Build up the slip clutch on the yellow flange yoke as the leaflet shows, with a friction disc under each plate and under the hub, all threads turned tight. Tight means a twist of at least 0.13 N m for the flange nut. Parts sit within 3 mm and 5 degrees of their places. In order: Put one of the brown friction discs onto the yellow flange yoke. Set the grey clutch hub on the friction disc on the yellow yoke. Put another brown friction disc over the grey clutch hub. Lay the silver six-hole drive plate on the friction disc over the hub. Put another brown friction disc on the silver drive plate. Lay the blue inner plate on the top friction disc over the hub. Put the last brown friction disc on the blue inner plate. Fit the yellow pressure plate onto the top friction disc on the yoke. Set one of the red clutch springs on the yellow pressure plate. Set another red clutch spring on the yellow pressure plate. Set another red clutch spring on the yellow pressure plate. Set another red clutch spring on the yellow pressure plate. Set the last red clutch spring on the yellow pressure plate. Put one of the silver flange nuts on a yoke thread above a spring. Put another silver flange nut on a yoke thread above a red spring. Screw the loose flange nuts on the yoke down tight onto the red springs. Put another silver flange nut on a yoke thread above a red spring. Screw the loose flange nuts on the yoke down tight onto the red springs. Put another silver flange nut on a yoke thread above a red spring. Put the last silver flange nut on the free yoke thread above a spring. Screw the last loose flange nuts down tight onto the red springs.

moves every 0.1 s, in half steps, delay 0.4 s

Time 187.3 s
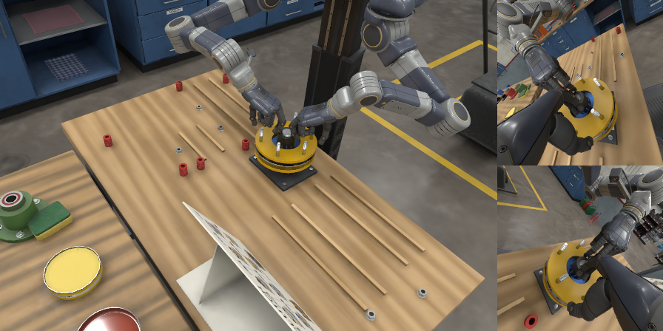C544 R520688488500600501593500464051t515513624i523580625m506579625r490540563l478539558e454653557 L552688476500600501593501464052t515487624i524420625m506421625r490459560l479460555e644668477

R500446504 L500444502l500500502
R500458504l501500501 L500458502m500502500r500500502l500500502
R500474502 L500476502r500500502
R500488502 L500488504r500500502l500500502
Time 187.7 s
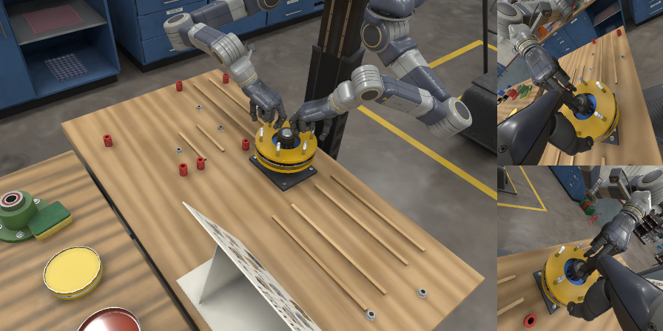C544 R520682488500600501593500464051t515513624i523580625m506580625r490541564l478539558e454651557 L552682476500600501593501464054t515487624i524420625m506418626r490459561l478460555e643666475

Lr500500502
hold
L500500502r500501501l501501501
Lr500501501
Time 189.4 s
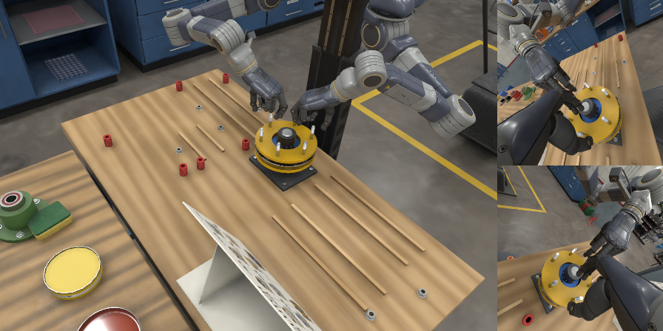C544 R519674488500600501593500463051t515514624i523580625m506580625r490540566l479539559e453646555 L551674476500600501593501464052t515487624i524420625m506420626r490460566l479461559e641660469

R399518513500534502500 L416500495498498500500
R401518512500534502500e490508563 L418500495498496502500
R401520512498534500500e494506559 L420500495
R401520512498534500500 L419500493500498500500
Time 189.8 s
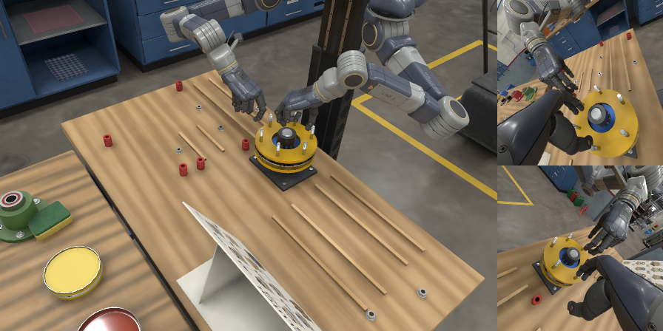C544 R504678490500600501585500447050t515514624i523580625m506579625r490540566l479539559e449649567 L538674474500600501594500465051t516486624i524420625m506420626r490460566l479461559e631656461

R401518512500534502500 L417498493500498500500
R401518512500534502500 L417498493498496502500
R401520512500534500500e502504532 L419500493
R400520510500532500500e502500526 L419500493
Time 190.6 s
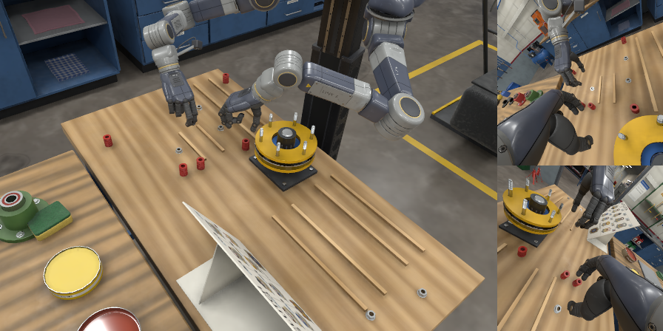C544 R458687494501600500547500411050t515514624i523580625m506579625r490540566l479539559e447654591 L500675471500600501595500469051t516486624i524420625m506420626r490460566l479461559e597649453

R404532510498532502500e502506496 L446560499
R406532508498532502500 L448566501
R406532510500534502500 L448570501498498502500
R408532510500532502500 L450568501e452518527
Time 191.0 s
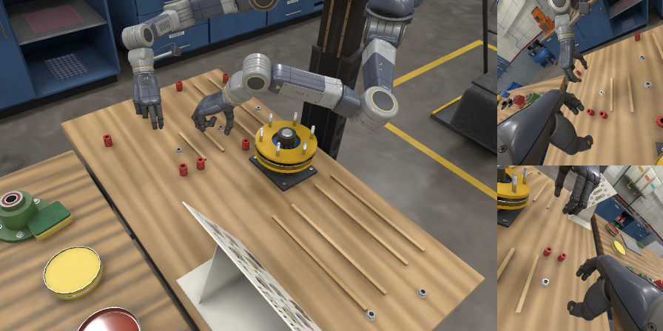C544 R436692497500600501523500403050t515514624i523580625m506579625r490540566l479539559e447654595 L483678470501600500595499470051t516486624i524420625m506420626r490460566l479461559e582647455

R414530508500530502500 L454564501e454514529
R424526507500526502500 L458556501e456512531
R446518505500520502500 L470540502
R470508502500512502500 L484522501
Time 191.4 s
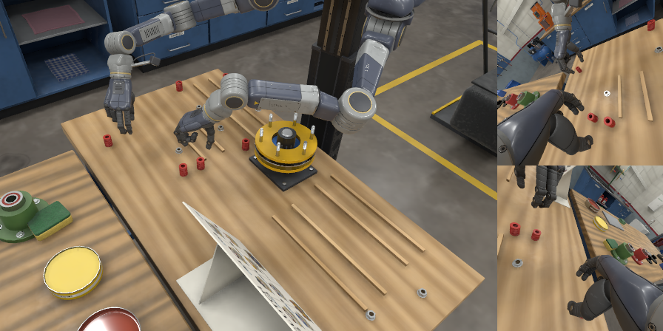C544 R414700499500600500497500400050t515514624i523580625m506579625r490540566l479539559e448655593 L470693470501600500596499471051t516486624i524420625m506420626r490460566l479461559e571651460

R488500501 L496508502
L502500502500498500500
hold
hold
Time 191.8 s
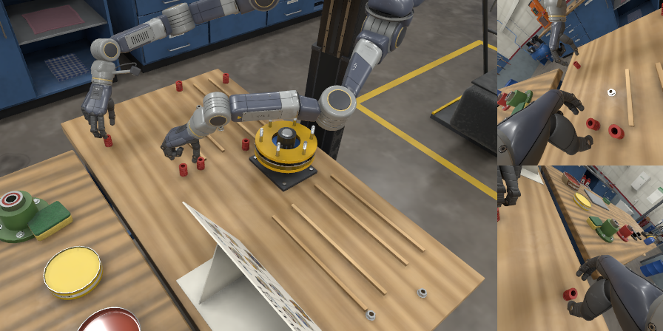C544 R397706501500600500478500402050t515514624i523580625m506579625r490540566l479539559e448655588 L460706470501600500596499471051t516486624i524420625m506420626r490460566l479461559e562654466

R504498500500502500500
R504498500
hold
hold
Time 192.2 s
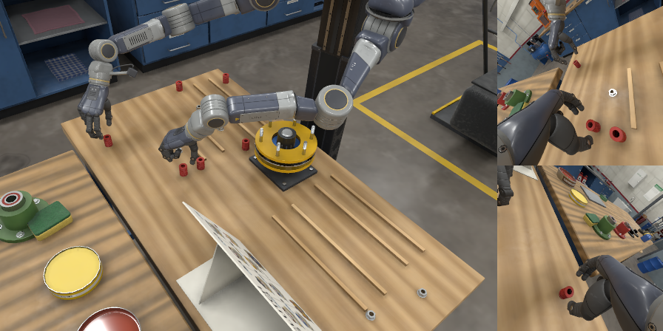C544 R395706501499600500476500403050t515514624i523580625m506579625r490540566l479539559e447655587 L459707470501600500596499472051t516486624i524420625m506420626r490460566l479461559e561654467

hold
L504498500
R506496500 L506498500
hold
L504498500
hold
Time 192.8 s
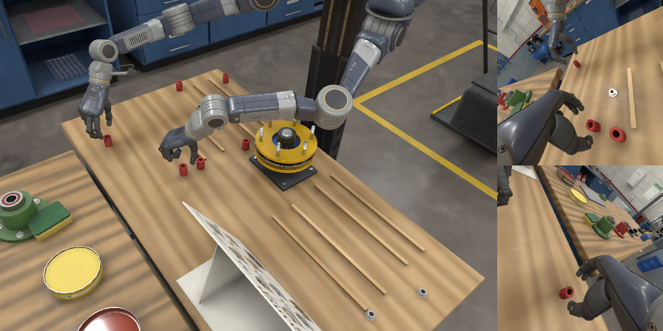C544 R395706500499600500475500403050t515514624i523580625m506579625r490540566l479539559e447655587 L459707470501600500596499472051t516486624i524420625m506420626r490460566l479461559e561654467

R504498500
Rt500503500i500497500m500497500 Lt499497500i500503500m500504500
R506506502t500512500i500488500m500488500 L504506502t499488500i500512500m500513500
R506518504i500488500m500488500 L506516504498502502500i500512500m500513500
R504530506t500511500i500488500m500488500 L506528506t500489500i500513500m500513499
R504536504t500509500i500495500m500495500 L504536504i500506500m500506499
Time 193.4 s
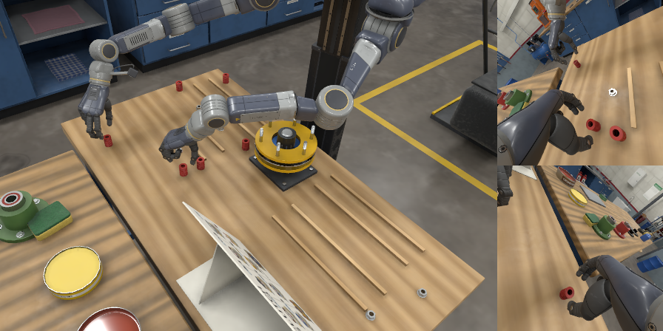C544 R395706500499600500475500403050t515514624i523580625m506579625r490540566l479539559e447655587 L460707470501600500596499472051t516486624i524420625m506420626r490460566l479461559e561654467

R504532502t500503500i500495500m500496500 L502532502i500505500m500504500
R504524500t500501500i500499500m500499500 L504524502i500501500m501500500
R504512500t500504498i500497499m500496498e499500492 L504514502t501495498i499504499m500502499r500500499
Rt501509497i499496499m500495498r500500497l500500498e498496496 L504504500t501491497i499505498m500504498r500500497l500500498
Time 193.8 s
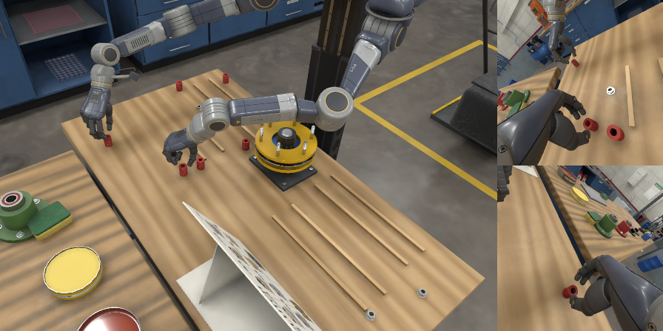C544 R395710501500600500475500403025t515526624i524567626m506566626r490540566l479539559e448657587 L460710470500600499596500471026t515474625i524433626m506434626r490460566l479461559e562656467

Rt501510497 Lt501490497m499505498
Ri499496499m500495499r500500497l501500497 Lt501489497i499506498m500506498r500500497l501500497
R502498502r500500497 Lt501488497i499507498r500500497
Rl501500498 Lt501487497m500506498r500500497l501499498
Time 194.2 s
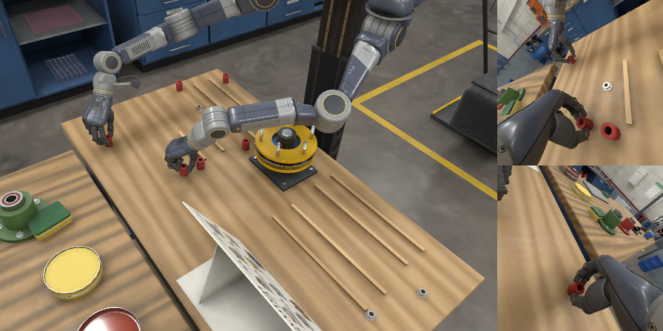C544 R396716501499600500475500403019t515529624i524563625m506563625r490540566l479539559e449659586 L460716470500600499596500471020t515472624i524437626m507437625r490460566l479461559e561659469

Rt500509498r500500497l500500498 Lr500500497l500500498
hold
R504498500m499495498r500500497l500500498 Lt501487496r500499497l500500498
R504492500 L502492502
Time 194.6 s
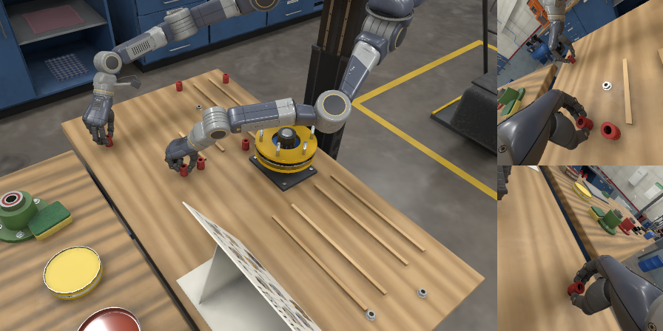C544 R395716501499600500475500403018t516530624i523563625m507563626r491540562l479539556e449659586 L460716470500600499596500472018t515471624i524438625m506438625r490460562l479461556e562659469

R504484500r499501498l500501498 L502484502
R502474502 L504474500r499499498l500499498
R504464502498498500500 L506464500
R518456501498494500500r500501499l500501499 L514452501
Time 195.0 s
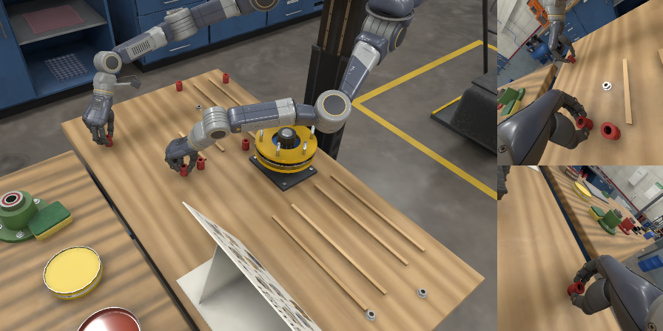C544 R396716501499600500475500403018t515530624i523563625m506563625r491540559l479539553e449659586 L460716470500600499596500472017t515470624i524438625m506438625r490459558l479461554e562659469

R534454502500490500500 L526442502500498500500r500498499l500499499e523478477
R560456504500482500500 L550434501500494500500e544478465
R588460504500474500500t500511497i500494498m500494497r500502499l500501499 L570432501502494500500e562480460
R603466505500470500500t500512497m500493497e502500532 L578432501502494500500
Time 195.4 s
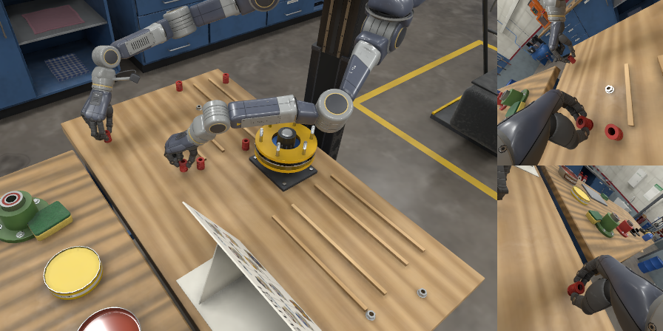C544 R395711501499600500476500403018t515530624i523563625m506563625r490540557l479540552e448657588 L460711470500600499596500472017t515470624i524438625m506438625r490458557l478460552e562657467

R603466505500468500500t500513496i499494498e502498526 L580428501500492500500
R601466506500466498500e501500518 L580428503500492500500
R602466503500466498500t501513496e501500512 L578430503502492500500
R602466503500468500500e501498508 L578430501502494498500
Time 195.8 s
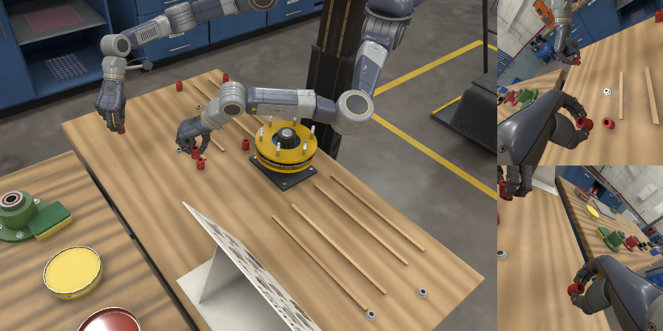C544 R411702502499600500492500400017t515530624i524562625m506562625r490542556l478542551e448657594 L472696470500600499597500475017t515470624i524438625m506438625r490457556l478459551e572653460

R602466503500468500500e500496502 L578428501500494498500
R603466505502468498500e498496496 L578436501500492500500
R602468503502468498500e495494490 L576446501502492500500
R602470497500468500500e495494482 L572464497502494498500
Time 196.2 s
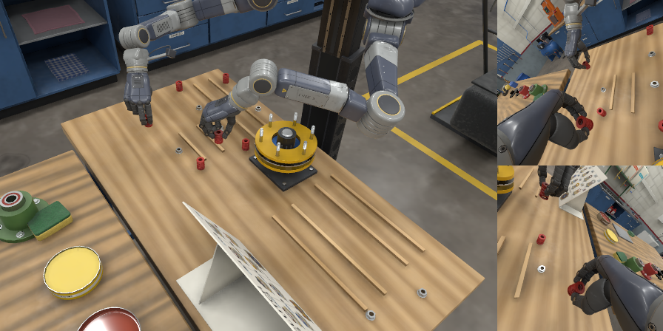C544 R433694502499600499517500401017t515530624i523562625m506562625r490543556l478542551e449657600 L489681471499600499598501481017t515470624i524438625m506438625r490457556l478459551e588649454

R602472495500468500500e492490474 L566482496502496498500
R602472493500466498500e492492466 L564496496500494500500
R602474493500466498500e493492458 L564502496500494500500
R602474493500468500500e493488452 L562504496500494500500
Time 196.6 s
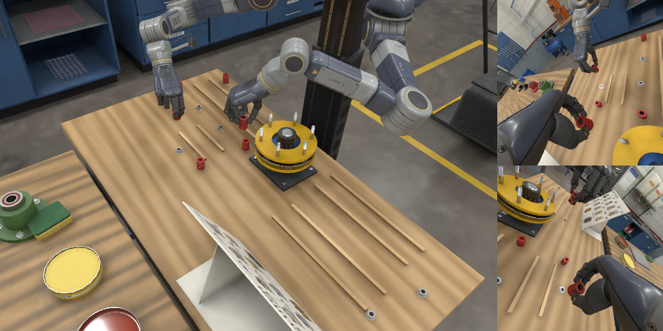C544 R455688503499600500540500409017t515530624i523562625m506562625r490543556l478542551e449656601 L506668471499600499599501487017t515470624i524438625m506438625r490457556l478459551e601644451

R602474493500468500500e494486442 L562506496500494500500
R604474493500468498500e496486438 L562508496502494500500
R602474493500468500500e500484432 L562506496500494498500
R602474493500468500500e505484424 L562506496500494498500
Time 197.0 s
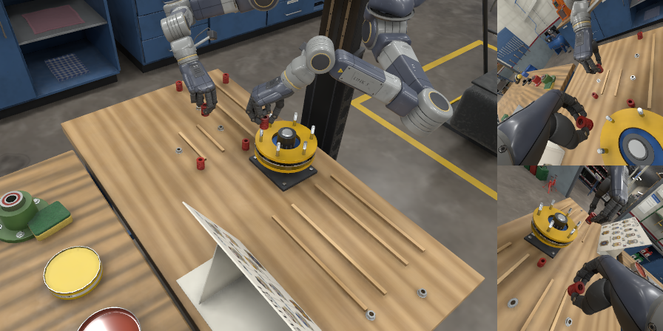C544 R478682501500600500562500422017t515530624i523562625m506562625r490543556l478542551e447654594 L520667469499600499600501491017t515470624i524438625m506438625r490457556l478459551e615646453

R602474493500468498500e509482421 L562506496500496500500
R596474494500468498500e513482423 L560506496500496500500
R588478494498470500500e517484427 L554506499500494500500
R568488498498478500500e518490443 L540508499
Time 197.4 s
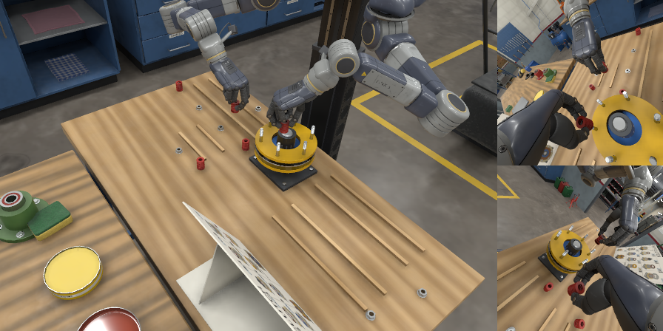C544 R500676500499600500580501440017t515530624i523562625m506562625r490543556l478542551e446650581 L533669468500600499600500496017t515470624i524438625m506438625r490457556l478459551e628649458

R544498499500486498500e514498465 L526512500
R520510501 L512516501500500498500
R504516502 L502518502
R500510504 L498510504
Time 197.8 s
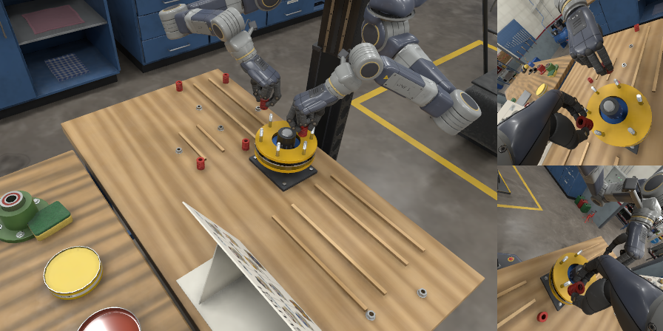C544 R521672498499600499592500460017t515530624i523562625m506562625r490543556l478542551e449646564 L546671467499600499600501500017t515470624i524438625m506438625r490457556l478459551e640654466

L500502504
R500500502 Lm499507497
hold
hold
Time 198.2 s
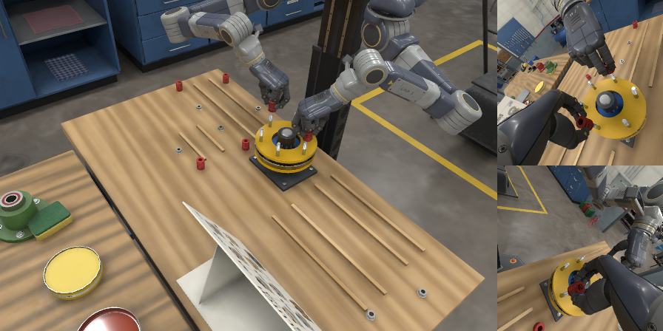C544 R525674497500600500593500464017t515530624i523562625m506562625r490543556l478542551e451646559 L548675467500600499600500500017t515470624i524438625m506438625r490457556l478459551e643657470

hold
hold
R500498504
R498500504 L498500504
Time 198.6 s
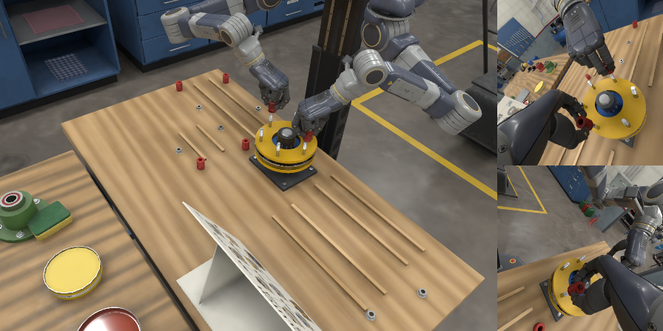C544 R525674497500600500593500464017t515530624i523562625m506562625r490543556l478542551e451647559 L548675467500600499600500500017t515470624i524438625m505439625r490457556l478459551e644657470

R496500504
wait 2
R498504502498500500500 L496502502
R496512502496500500500 L494506502
R498516502 L496512502
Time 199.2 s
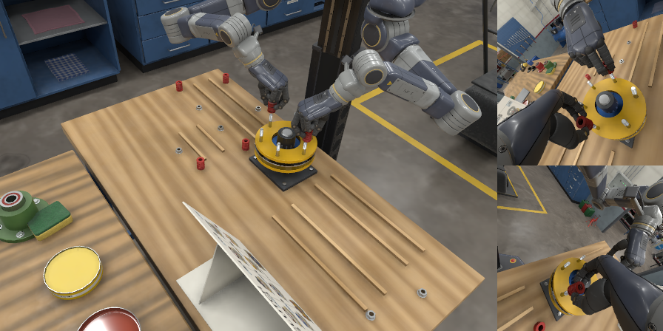C544 R524674497500600500593500464017t515530624i523562625m506562625r490543556l478542551e451647560 L548675467500600499600500500017t515470624i524438625m505439625r490457556l478459551e643657470

R500518502 L500518502
R500520502 L500520502
R498524502 L500522504
R498532504 L500532504
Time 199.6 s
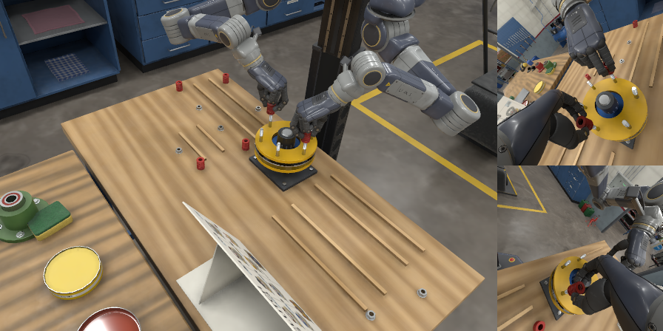C544 R524676497500600498593499464017t515530624i523562625m506562625r490543556l478542551e451648561 L547676467500600499600500500017t515470624i524438625m505439625r490457556l478459551e643658470

R498538504 L500538502
R500536502e503516508 L500534502
R498528502e500510506 L500528504
R498514504e500506504 L500516502
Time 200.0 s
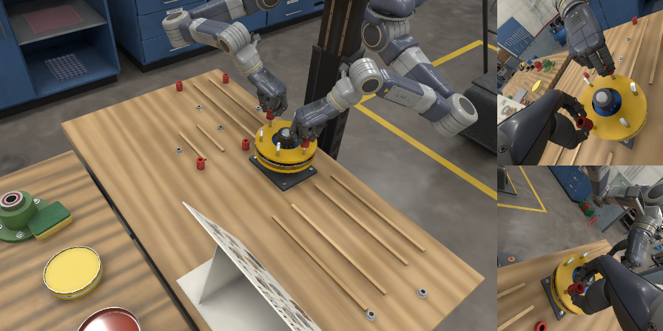C544 R524681497500600498593499464017t515530624i524562625m506562625r490543556l478542551e451651562 L547681467500600499600500500017t515470624i524438625m505439625r490457556l478459551e643661472

hold
R500500502
hold
Rt500509498i499495499m500494498 Lt500491498i499506499m500504499
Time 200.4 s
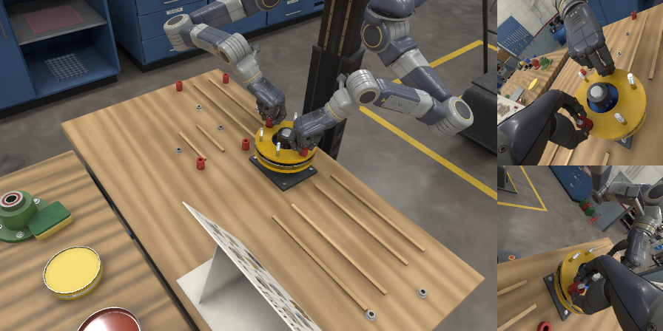C544 R524688497500600498593499464017t515531624i524563625m506562625r490543556l478542551e452655564 L547688467500600499600500500017t515470624i524438625m505439625r490457556l478459551e644666476

Rt500503499i500498499m500498499 Lt500497499i500502499m500502499
Rt500499500i500501500m500501500 Lt500501500i500499500m500499500
Rt500498500i500502500m500502500 Lt500502500i500497500m500498500
Rt500497500i500503500m500503500 Lt500503500i500496500m500497500
Rt500496500i500504500m500504500 Lt500504500i500496500m500496500
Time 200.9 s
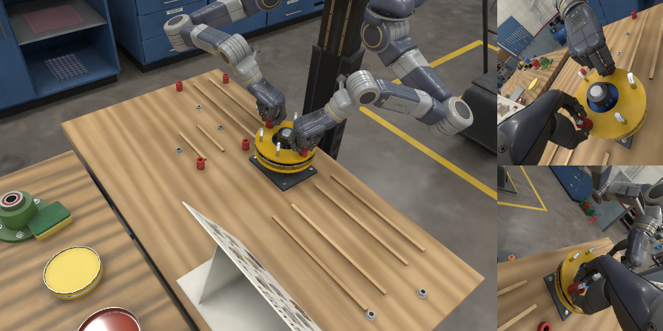C544 R524689497500600498593499464017t515530624i524563625m506563625r490543556l478542551e452655564 L547689467500600499600500500017t515470624i524438625m505439624r490457556l478459551e644666476

Rt500495500i500506500m500507500r500498504l500498504 Lt500505500i500494500m500493500r500502504l500501504
Rm500505500r500499504l500499503 Lt500503500r500501503l500501503
Rr500498507l501498506 Lm501496500r500502506l501502505
Rl501500503 Lr500501504l500500503
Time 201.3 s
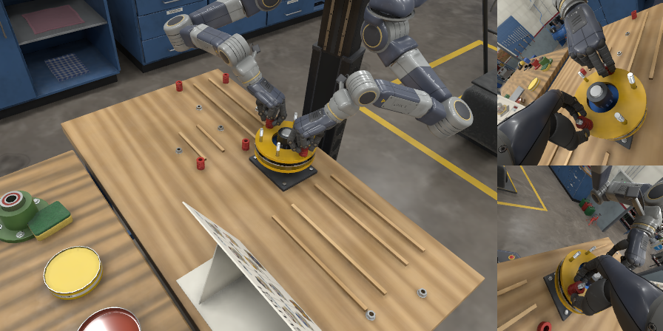C544 R524689497500600498593499464022t515528624i524565625m506565625r490543556l478542551e452655564 L547689467500600499600500500022t515473624i524435625m505437625r490457556l478459551e644666476

R500498502r500500503l500500503 Lr500500504l500500503
R500490504r500500502l500500502 L500490502r500500502
R500478504r500500502 L500476504r500500502l501500502
R500462502 L500460504r500500502
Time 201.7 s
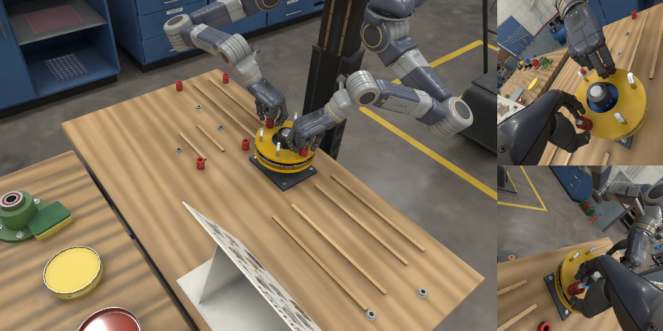C544 R524689497500600498593499464032t515523624i524571625m506571625r490541560l478540555e452655564 L547689467500600499600500500033t515477624i524429625m506430625r490458560l478460554e644666476

R500448502r500500501l500500501 L500448502r500500502
R500442502e495464484 L500442502r500501501l500501501
R502444504r500500501 L500444502r500501501
R502456504l501499501 L500456502
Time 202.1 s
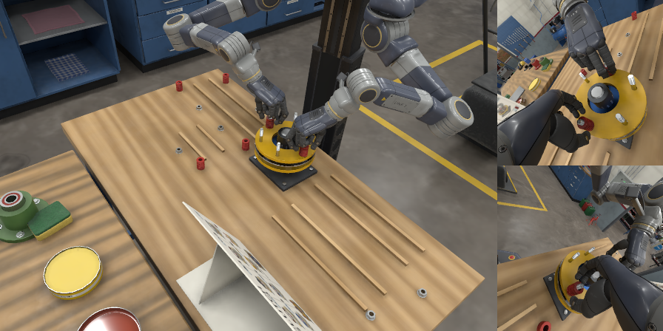C544 R524687497500600498593499464033t515523624i524571625m506571625r490541564l478540558e452654564 L547687467500600499600500500033t515477624i524429625m506429625r490459564l478460557e644665475

R500472502 L500472502
R500486502 L500486502
hold
Rt500499500
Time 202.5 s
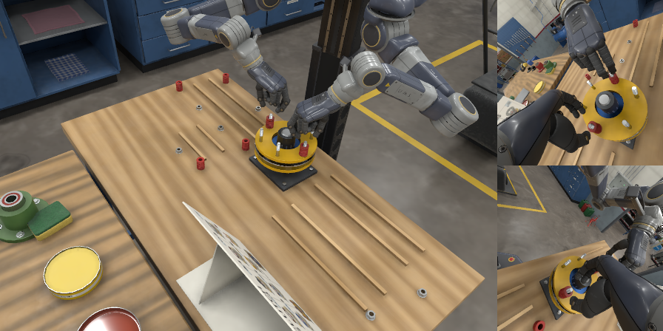C544 R524676497500600498593499464033t515523624i524571625m506571625r490540566l478540559e451648561 L547676467500600499600500500033t515477624i524429625m506429625r490459566l478461559e642658469

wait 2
B496500495
L500498504 B485501482
B469504465
B456506450
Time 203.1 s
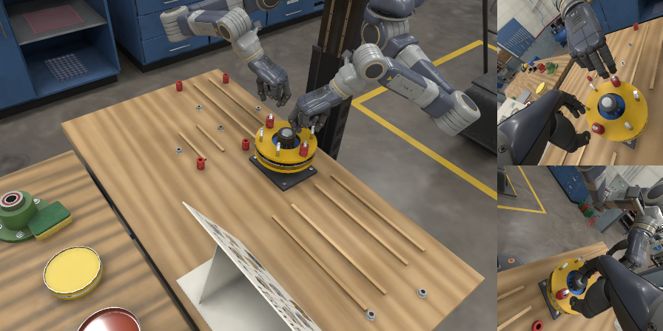C544 R524671497500600498593499464033t515522624i524571625m506571625r490540566l479539560e451646560 L547671467500600499600500500033t515477624i524429625m506429625r490460566l478461559e641656467

B449507442
B448507440
B453506446
B465504458
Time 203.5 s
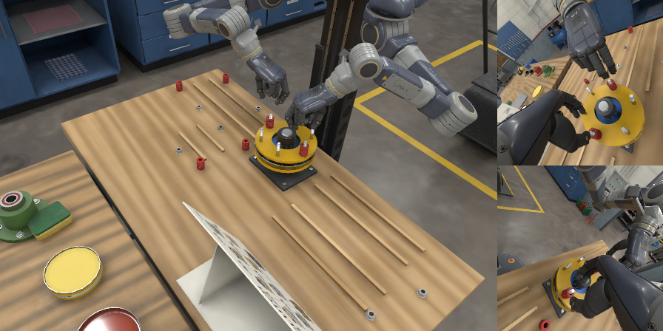C544 R523672504501600499591499458034t515522624i524571625m506571625r490540566l479539560e455646571 L545672472500600500600500495033t515477624i524429625m506429625r490460566l478461559e640656469

B480502475
hold
hold
hold
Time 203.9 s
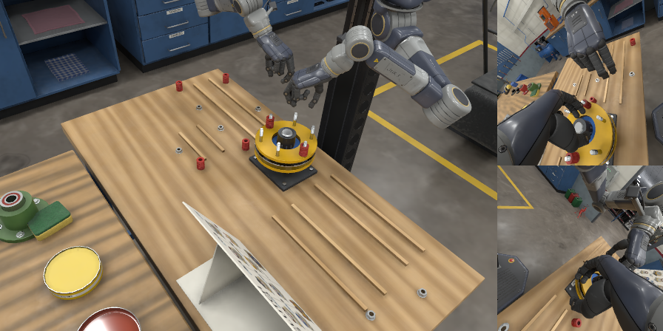C544 R530670528499600497583499445034t515522624i524571625m506571625r490540566l479539560e473646607 L546670494499600499598500479033t515477624i524429625m506429625r490460566l478461559e637656474

hold
L507496508
hold
hold
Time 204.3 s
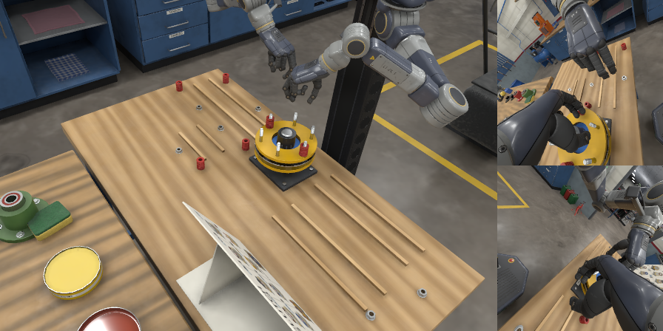C544 R531671535500600498580499439034t515522624i524571625m506571625r490540566l479539560e478646615 L545671500500600499596500473033t515477624i524429625m506429625r490460566l478461559e636656474

hold
hold
hold
R497500514t500493500i500508500m500507500 L492500499500496500500t500508500i499493500m500492500
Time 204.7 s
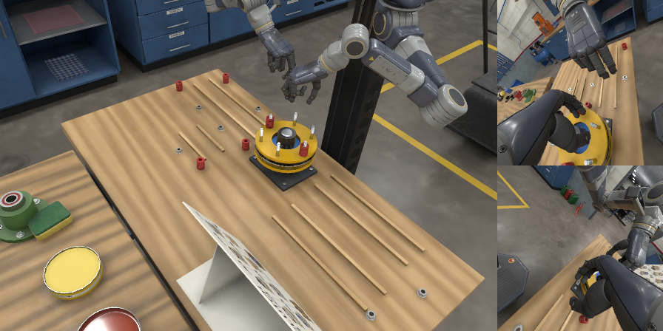C544 R531671536500600498580499440034t515522624i524571625m506571625r490540566l479539560e478646615 L545671500500600499596500473033t515477624i524429625m506429625r490460566l478461559e636656474

R492502529500502500500t500492500m500508500 L478500493500492500500i499492500
R479506547500506500500 L453504485500484500500
R468512566500508500500 L430506476500478500500
R461514583500510500500e510522600 L416508469500474500500
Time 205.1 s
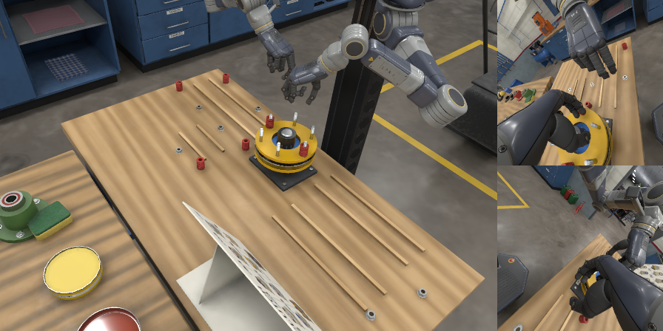C544 R531671535500600498580499440034t515522624i524571625m506571625r490540566l479539560e478646615 L545671499500600499596500473033t515477624i524429625m506429625r490460566l478461559e636656474

R460516589500510500500e519518609 L410508466498472500500
R462516591502510500500 L410508466498470500500
R462514591502510500500 L407508464498468502500e423478491
R460514589502510500500 L407508464498468502500e424476495
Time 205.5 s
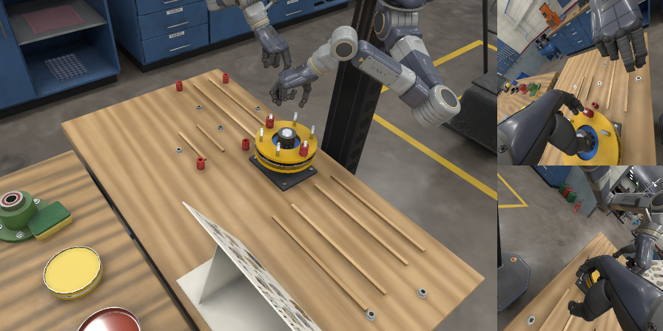C544 R527673545499600498577499437049t515515624i524579625m506579625r490540566l479539560e478650627 L535672495500600500599500484049t514485624i523421625m506421625r490460566l478461559e628654472

R460518589502510500500 L409512464500470502500
R455528583502510500500 L412524470500472502500
R451540573502508500500e566528568 L416540475498474500500
R444554562502508500500e561524552 L427556483498476500500
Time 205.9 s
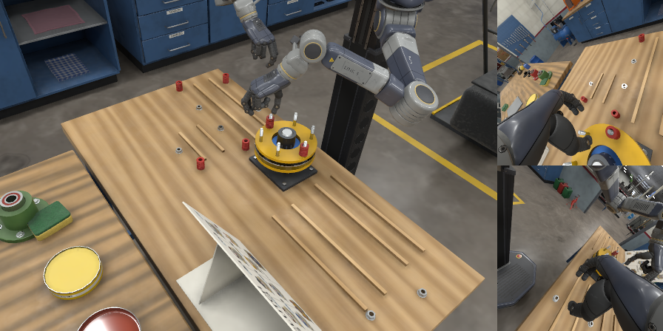C544 R518676564500600498572499430049t515514624i524579625m506579625r490540566l479539560e485655651 L515674487501600500600499507049t514485624i523421625m506421625r490460566l478461559e611650469

R443564552502508502500e554524537 L435570490500478502500
R443566546502508502500e546524525 L439576494500480502500
R445566544502508500500e537520516 L443576494498482502500
R449562541500506500500e529516510 L448572495498484502500
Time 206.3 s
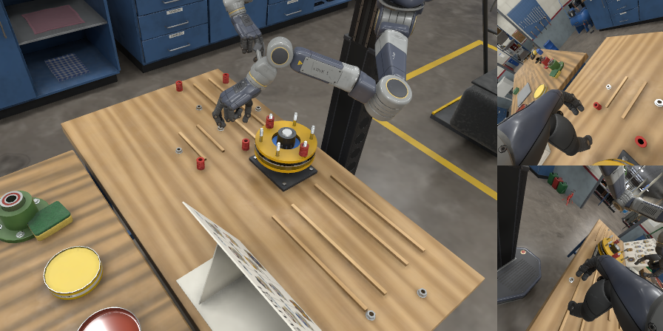C544 R509681581500600499567499426049t515514624i524579625m506579625r490540566l479539560e500662670 L497678481501600500597499525049t514485624i523421625m506421625r490460566l478461559e594648471

R454554537500506502500e520512507 L454564497500486502500
R468538526 L468544498500490500500
R483522515 L482526497498492500500
R494508506500502500500 L494512498
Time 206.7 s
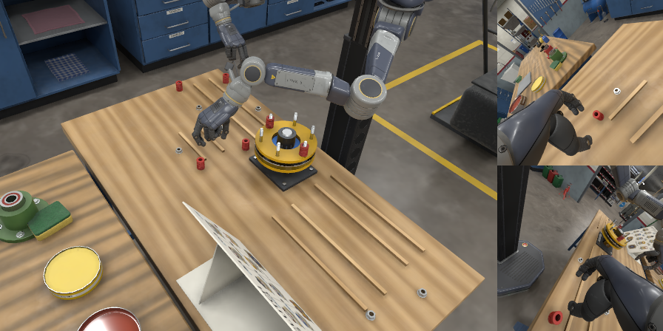C544 R494697593500600499562499421049t515514624i524579625m506579625r490540566l479539560e511667676 L480696479501600500591499542049t514485624i523421625m506421625r490460566l478461559e582652477

hold
hold
hold
hold
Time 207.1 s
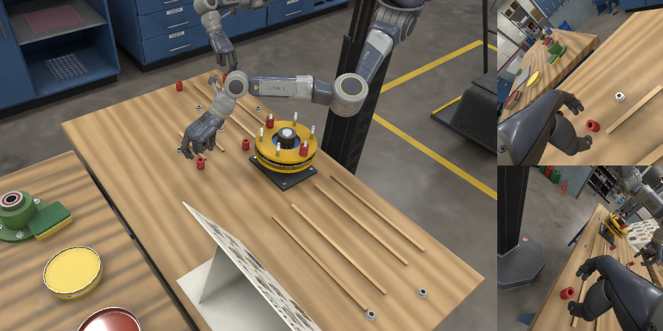C544 R486707600500600499559500420049t515514624i524579625m506579625r490540566l479539560e515669677 L472706478501600500587499549049t514485624i523421625m506421625r490460566l478461559e574655482

hold
hold
hold
hold
R504498498 L504498498
